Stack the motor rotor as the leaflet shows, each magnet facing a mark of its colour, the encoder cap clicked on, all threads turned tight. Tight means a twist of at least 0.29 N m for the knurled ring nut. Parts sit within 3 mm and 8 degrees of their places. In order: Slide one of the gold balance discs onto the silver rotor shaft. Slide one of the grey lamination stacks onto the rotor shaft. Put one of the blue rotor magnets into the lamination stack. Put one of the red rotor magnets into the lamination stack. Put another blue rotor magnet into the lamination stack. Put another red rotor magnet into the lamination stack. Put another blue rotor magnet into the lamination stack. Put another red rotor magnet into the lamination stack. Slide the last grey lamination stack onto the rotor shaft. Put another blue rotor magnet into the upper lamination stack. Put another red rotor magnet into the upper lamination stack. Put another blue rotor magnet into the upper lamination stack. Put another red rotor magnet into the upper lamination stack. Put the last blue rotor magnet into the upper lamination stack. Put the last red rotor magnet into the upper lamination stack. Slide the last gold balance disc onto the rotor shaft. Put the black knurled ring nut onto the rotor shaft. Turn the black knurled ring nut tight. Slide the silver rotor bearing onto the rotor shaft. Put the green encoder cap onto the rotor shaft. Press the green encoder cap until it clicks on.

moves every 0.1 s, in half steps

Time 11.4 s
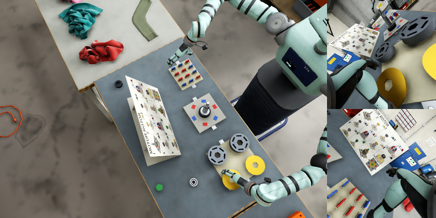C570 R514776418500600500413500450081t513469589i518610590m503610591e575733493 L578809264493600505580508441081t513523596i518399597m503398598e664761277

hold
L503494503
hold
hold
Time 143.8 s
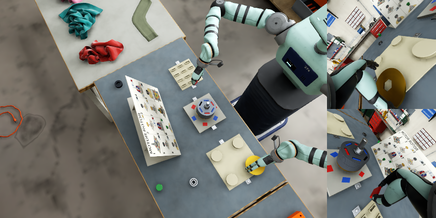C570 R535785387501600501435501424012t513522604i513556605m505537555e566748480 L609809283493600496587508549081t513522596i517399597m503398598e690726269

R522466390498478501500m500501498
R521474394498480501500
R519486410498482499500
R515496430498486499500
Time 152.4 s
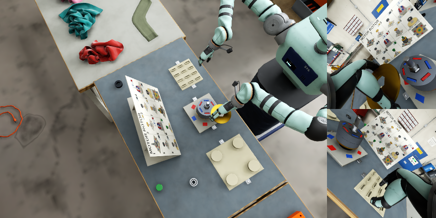C570 R548789421500600500413500450022t513515604i512564606m505536562e586727503 L559775342494600497585507552081t513515600i518408602m503410605e633711305

L448496569
L455504558501498502500
L468504541
L480502526
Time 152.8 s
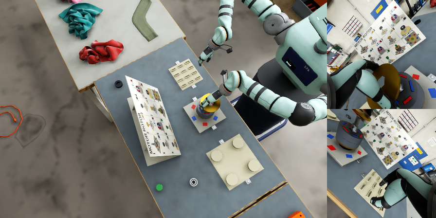C570 R547789421500600500414500450022t513515604i512564606m505536562e586727503 L548776355494600497585507552081t513515600i518408602m503410605e625715319

L493500510
hold
hold
hold
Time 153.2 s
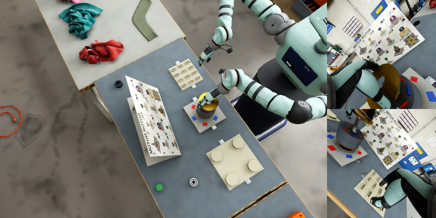C570 R548789421500600500414500450022t513515604i512564606m505536562e586727503 L546777357493600498585507552081t513515600i518408602m503410605e624716320

hold
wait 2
L505494497
hold
hold
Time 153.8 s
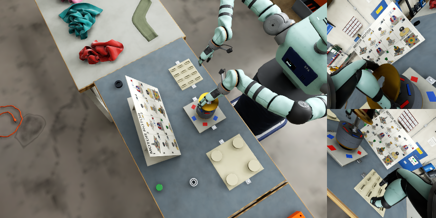C570 R547789421500600500414500450022t513515604i512564606m505536562e586727503 L547777356493600498585507552081t513515600i518408602m503410605e624716320

hold
L504508499499500498500
L504522499
L502536499
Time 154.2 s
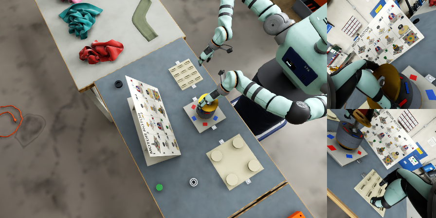C570 R548789421500600500414500450022t513515604i512564606m505536562e586727503 L547781356494600497585507552081t513515600i518408602m503410605e623718320

L502544499
L504540499
L506532500e494516507
L504522501
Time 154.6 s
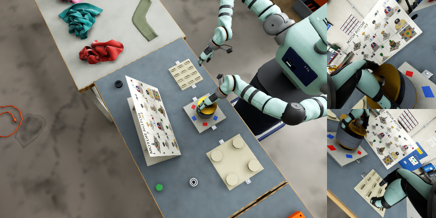C570 R547789421500600500414500450022t513515604i512564606m505536562e586727503 L547790356494600497585507552081t513515600i518408602m503410605e622723321

L504514501
L504508499
L504508499
L502510499
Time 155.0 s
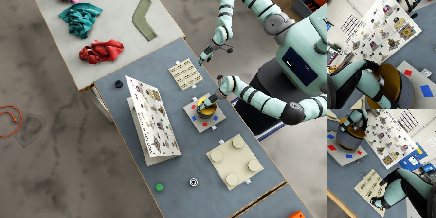C570 R548789421500600500414500450022t513515604i512564606m505536562e586727503 L547793356493600496585508552081t513516600i518408602m504409604e621724321

L502512499t499496501i499508503m500507502
Lm500510502
hold
hold
R502480499 L504500499t500497502i499505502m500507502
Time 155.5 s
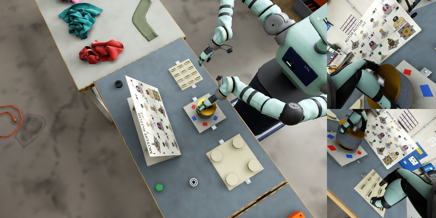C570 R548789421500600500414500450022t513515604i512564606m505536562e586727503 L546794356493600497585507552081t513516600i518408602m503409604e621725322

R502464499 Lt500499501i500502501m500502501
R502462499 L504498499t500500499i500500499m500499500
R502468499 Lt499500499i500500499m500499499
R502480501 L504496499t499501499i500499499m500498498
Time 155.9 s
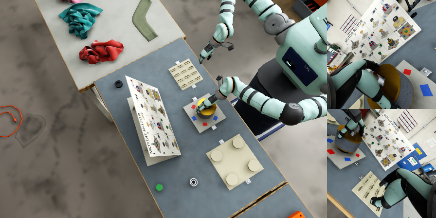C570 R547782421500600500413500450022t513515604i512564606m505536562e587724503 L547794356494600497585507552081t514517599i518406601m503407604e621725321

L504490499t500503499i500498499m500498498
L504476499t504506497i500494496m500493495
R504496499 L509462496t502505497i500494496m500492495
L531462478t498502498
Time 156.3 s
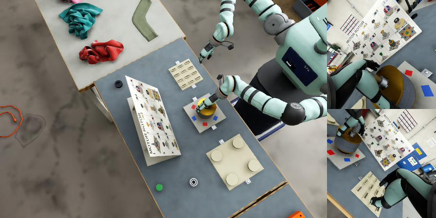C570 R547781421500600500414500450022t513515604i512564606m505536562e588723503 L547790356494600497585507552081t515523597i518401598m503401600e622722320

L552470454501500498500t497500499
L571484432501502496500
L583498417501502496500
L589504413502502494500
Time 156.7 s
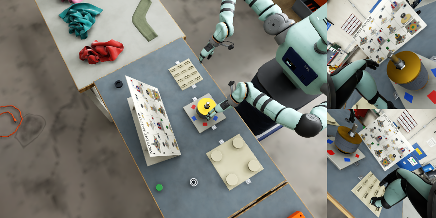C570 R548781421500600500414500450022t513515604i512564606m505536562e588723503 L561786343495600498586506551081t513523596i518399597m503398598e632716304

L590504415
L590504415502500494500e579488424
L590504415502502494500e586492428
L589504413502502494500
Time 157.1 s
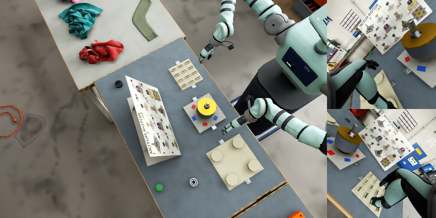C570 R548782421500600500414500450022t513515604i512564606m505536562e588723503 L581788324498600499586502550081t513523596i518399597m503398598e649714287

L589498413
L583478417501500496500
L576456421
L574452419
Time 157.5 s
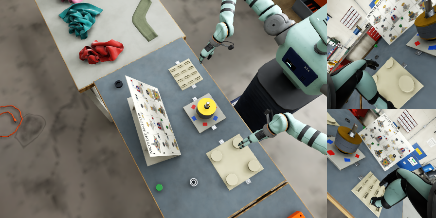C570 R548781421500600500414500450022t513515604i512564606m505536562e588723503 L598784306500600500587500550081t513523596i518399597m503398598e675712275

L577456416
L577458418
L574460421
L562468432
